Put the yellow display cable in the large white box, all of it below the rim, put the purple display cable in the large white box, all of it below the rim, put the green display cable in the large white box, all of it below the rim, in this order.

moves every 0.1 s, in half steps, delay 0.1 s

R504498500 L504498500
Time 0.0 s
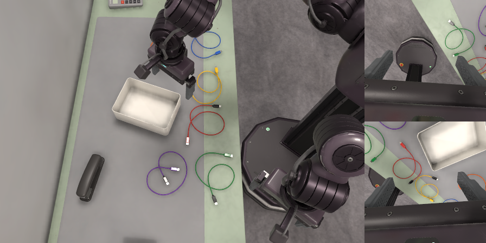C567 R491673348500600500424500565110e538584405 L550665267500600500424500565110e626588266

R504494500 L504496500
R504484500e496486494 L504486500e494490504
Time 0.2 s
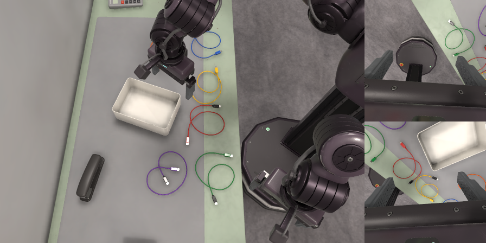C567 R491673348500600500424500565110e538584405 L550665267500600500424500565110e626588266

R504472500e496472494 L506472500e496476502
R504460500e496462494 L506462500e496466504
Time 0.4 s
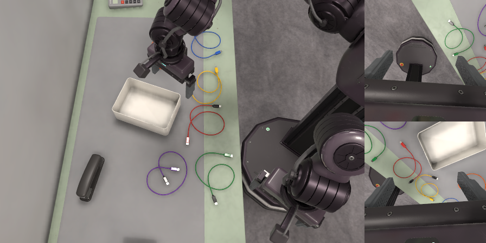C567 R491670348500600500424500565110e538583405 L549663267500600500424500565110e626587266

R504450502e498458494 L506454500e493462507
R504444500e500456494 L504446500e493458509
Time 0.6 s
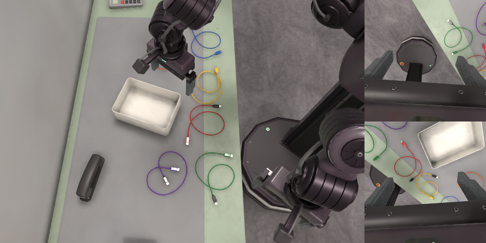C567 R491666348500600500424500565110e538578405 L550658267500600500424500565110e626583266

R504452500e499458492 L504452502e493460507
R502458500e497460492 L504458502e494464506
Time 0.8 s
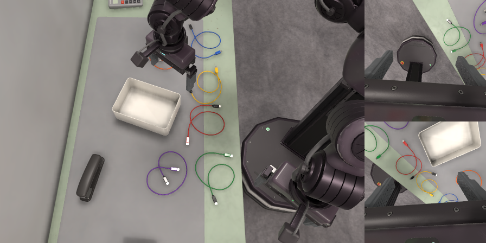C567 R491660348500600500424500565110e539573406 L550652267500600500424500565110e626578266

R502464500e494462494 L504464500e494466504
R504462500e496460494 L504462500e494464504
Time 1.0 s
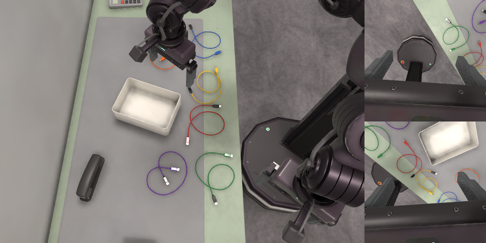C567 R491655348500600500424500565110e539569405 L550648268500600500424500565110e626574266

R504458502e496460494 L504460500e494464504
R504456500e496460494 L504458500e494464504
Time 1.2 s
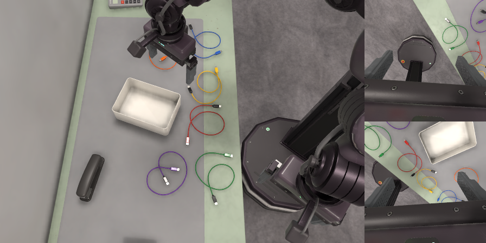C567 R491651348500600500424500565110e539564405 L550644267500600500424500565110e626569266

R506456500e496460494 L506456500e494462506
R504460500e496460494 L506458500e494462506
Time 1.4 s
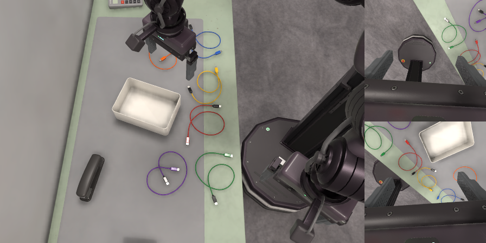C567 R491647348500600500424500565110e539560405 L550639267500600500424500565110e626565266

R504458502e496460494 L504460500e494464506
R504458502e496460494 L504460500e494464506
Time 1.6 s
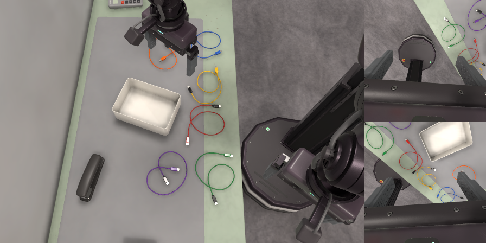C567 R491642348500600500424500565110e539555405 L550634267500600500424500565110e626560266

R504458500e496460494 L504460500e494464504
R504466500e493462493 L504466500e494466502
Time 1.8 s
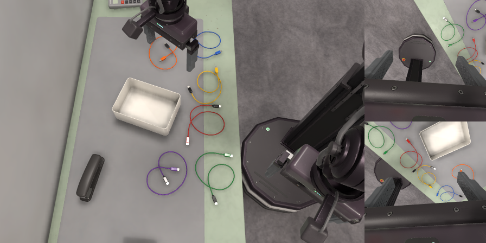C567 R491638349500600500424500565110e539551406 L550630267500600500424500565110e626556266

R504476500e493472493 L506478500e494474500
Re494488494 L506492500
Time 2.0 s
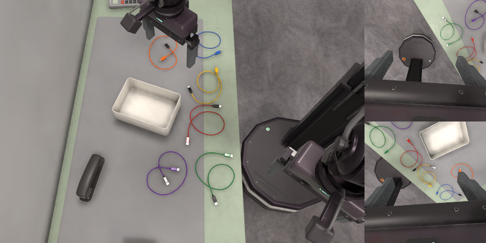C567 R491634349500600500424500565110e538547405 L550627267500600500424500565110e626551266

hold
hold
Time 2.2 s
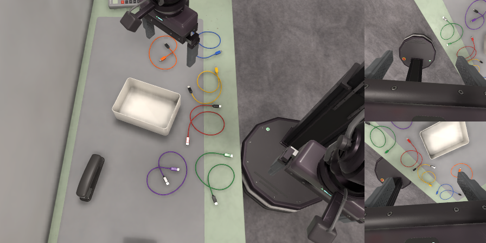C567 R491634349500600500424500565110e538545405 L550627267500600500424500565110e626550266

hold
hold
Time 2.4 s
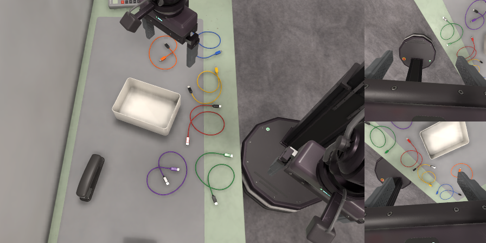C567 R491634348500600500424500565110e538545405 L550626267500600500424500565110e626550266

R517516507500502504460
R529540516499504508460
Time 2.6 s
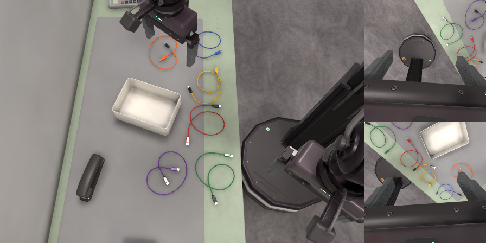C567 R491634349500600500424500565110e538545406 L550626267500600500424500565110e626550266

R540560527497504514460
R548574532497506518500e507544559
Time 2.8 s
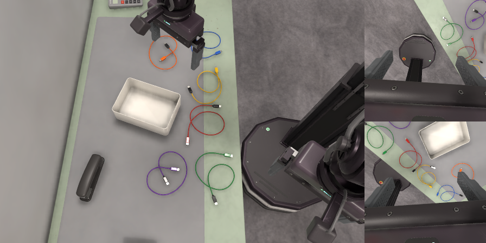C567 R495640351496600500425497566103e538548410 L550626267500600500424500565110e626550266

R553584534494508520460e512536549
R557588535494510520500e515524539
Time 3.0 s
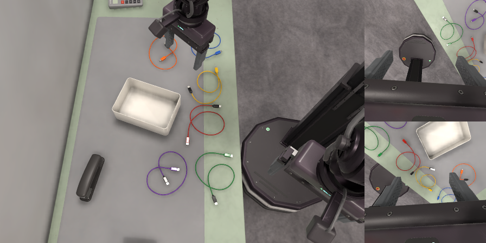C567 R500649354489599498427493568074e539553417 L550626268500600500424500565110e626550266

R560590533495510518500e510516523
R560592533495512514500e501514510
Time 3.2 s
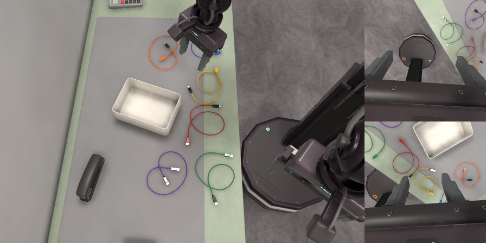C567 R506660358482598496430490571056e542556422 L550626268500600500424500565110e626550266

R557592535495512508500
R555594537498512500500
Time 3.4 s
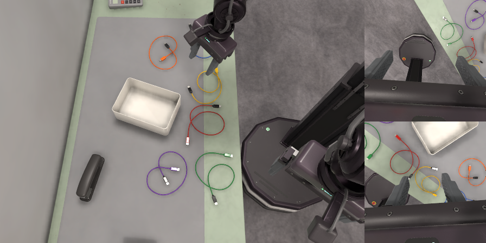C567 R512670362477597495434488574056e542557423 L550626267500600500424500565110e626550266

R553596534498512494500
R552598532499512488500
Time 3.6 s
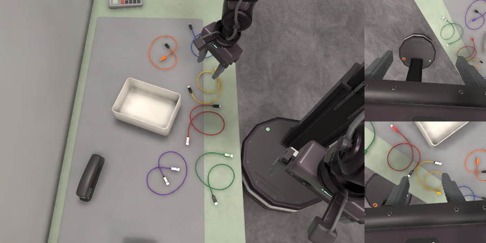C567 R518681366478597496438489577056e540560423 L550626267500600500424500565110e626550266

R548598530501510482500
R542598527504508480500
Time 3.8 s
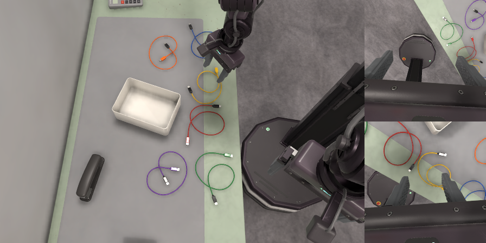C567 R523692369483599497441493580056e537566423 L550626267500600500424500565110e626550266

R534594521504508480500
R527586514501508482500
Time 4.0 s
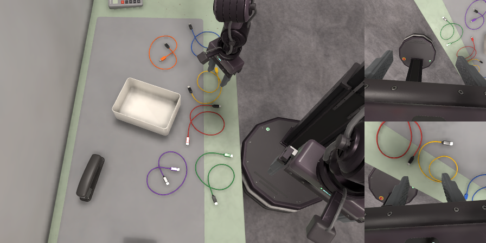C567 R527704372491600499443496582056e534575423 L550626267500600500424500565110e626550266

R515566507501506488500
R510546505501504492500
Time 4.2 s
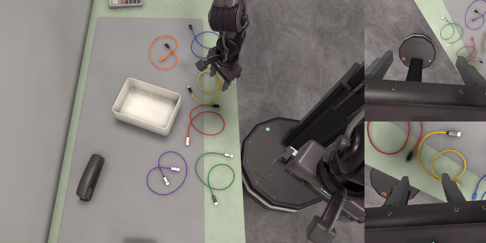C567 R529713373498600499445499584056e532584423 L550626267500600500424500565110e626550266

R506524502
hold
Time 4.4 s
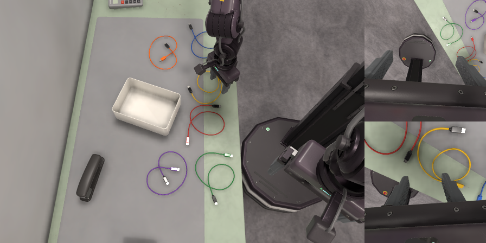C567 R530717374500600500446500584056e531589423 L550626267500600500424500565110e626550266

hold
hold
hold
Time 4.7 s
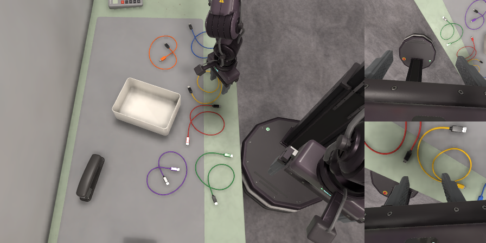C567 R530718374500600500446500584056e531590423 L550626267500600500424500565110e626550266

hold
R502496500
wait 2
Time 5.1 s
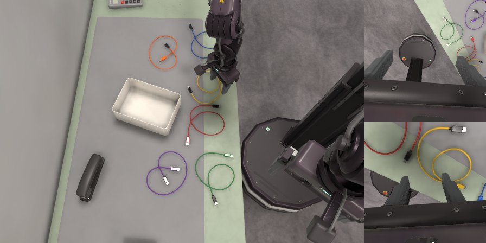C567 R530717374500600499446500584056e531590423 L550626267500600500424500565110e626550266

hold
R502518500
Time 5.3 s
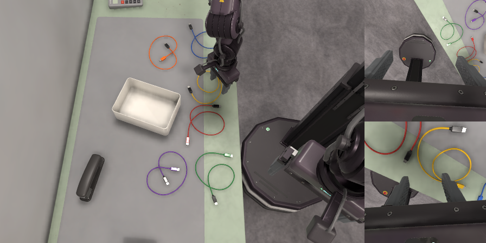C567 R530717374500600499446500584056e531590423 L550626267500600500424500565110e626550266

R500538502502502500500
R500550504
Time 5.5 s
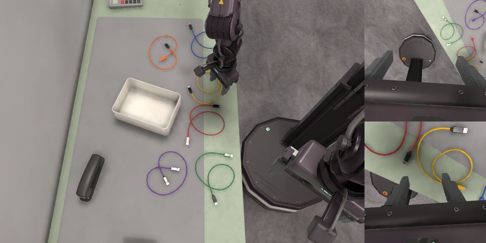C567 R530720374500600500446500584056e531591422 L550626267500600500424500565110e626550266

R498552504500502500500
R500550502500502500500
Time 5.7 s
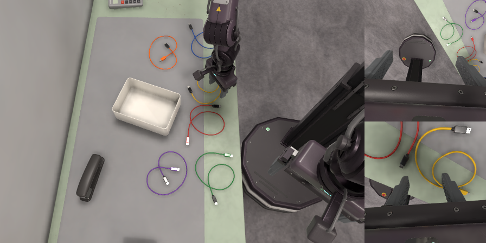C567 R529726374500600500447500585056e531597422 L550626267500600500424500565110e626550266

R502542502
R504528500
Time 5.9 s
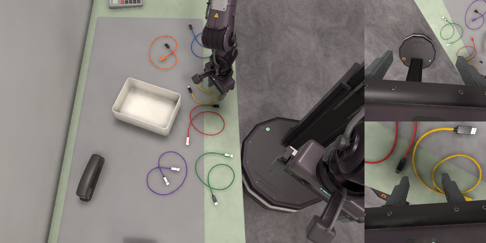C567 R529732374501600500448500585056e532602422 L550626267500600500424500565110e626550266

R502516500500502502500
R502508500
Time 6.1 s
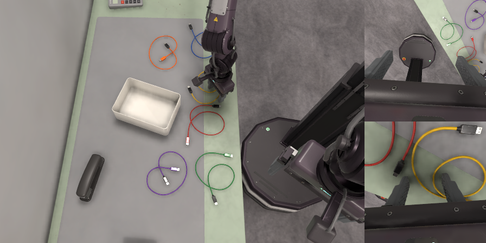C567 R529735374500600500448500585056e532605421 L550626267500600500424500565110e626550266

hold
hold
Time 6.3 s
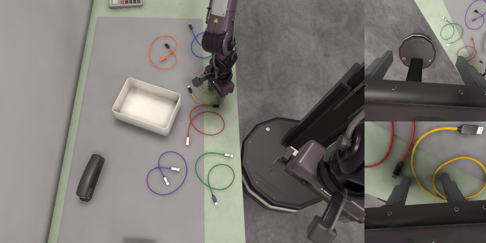C567 R529736374500600500448500586056e533607421 L550626267500600500424500565110e626550266

hold
R502500500
R502502500
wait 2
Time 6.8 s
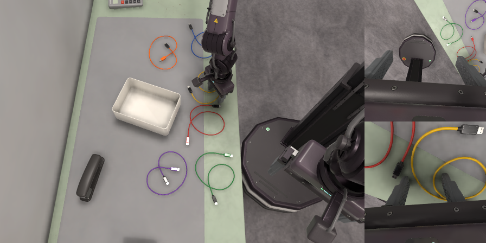C567 R529736374500600500448500586056e533607421 L550626267500600500424500565110e626550266

R502500502500500500460
R502500502500500500460
R502500500502500500460
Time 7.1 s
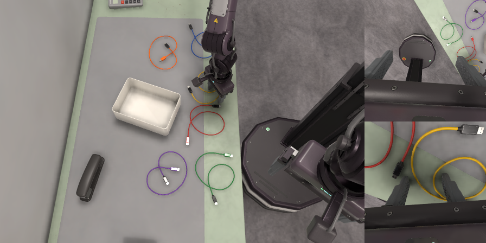C567 R529736374500600500448500586056e533607421 L550626267500600500424500565110e626550266

hold
R502500502500500500460
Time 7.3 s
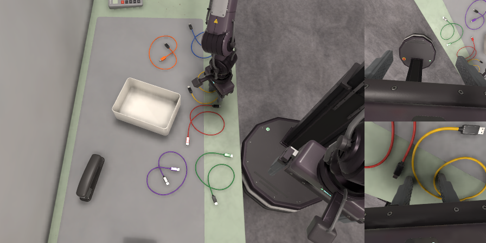C567 R529736374500600501448500586036e533607421 L550626267500600500424500565110e626550266

R500500504500500502490
R502502502500500502493
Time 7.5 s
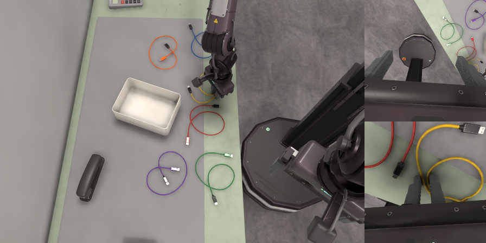C567 R529736374500600500448500585008e533607421 L550626267500600500424500565110e626550266

R504500502500500500495
L504498500
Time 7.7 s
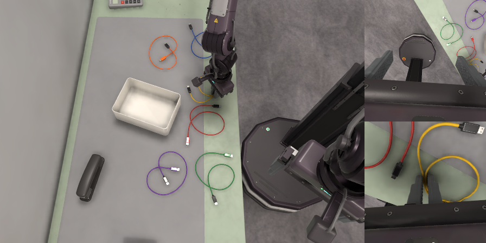C567 R529736375499600501448499586016e533607421 L550626267500600500424500565110e626550266

hold
R502500500
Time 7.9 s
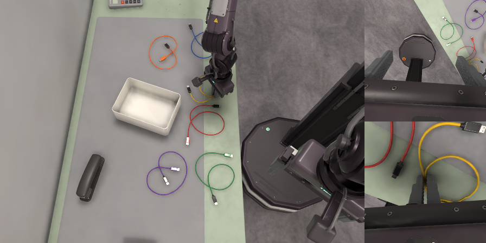C567 R529736374500600500448500586005e533607421 L550626267500600500424500565110e626550266

hold
hold
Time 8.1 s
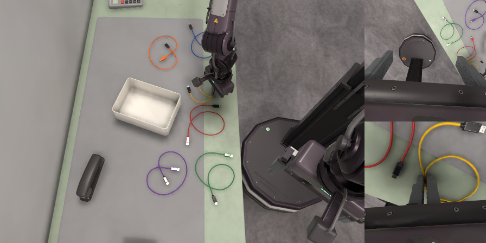C567 R529736374500600500448500585005e533607421 L550626267500600500424500565110e626550266

hold
hold
R502480502
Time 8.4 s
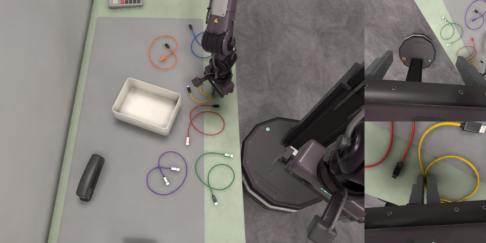C567 R529736374500600500448500585005e533607421 L550626267500600500424500565110e626550266

R500456504
R498428506500500506500
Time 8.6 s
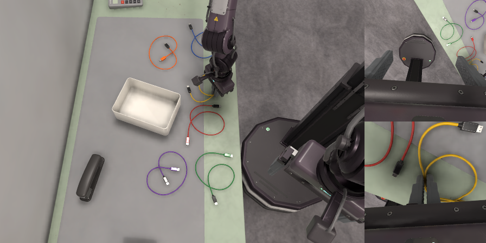C567 R529733375500600500448500586005e532605421 L549626267500600500424500565110e626550266

R497408508499502510500
R497392510499510514500
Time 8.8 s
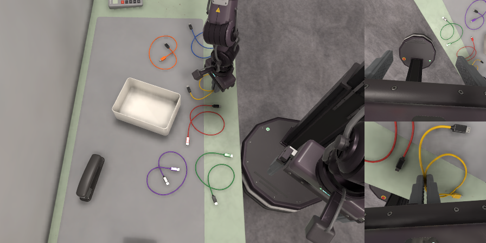C567 R528724375497600500449498586005e532598422 L549626267500600500424500565110e626550266

R495384510497518518500
R491382507494522520500
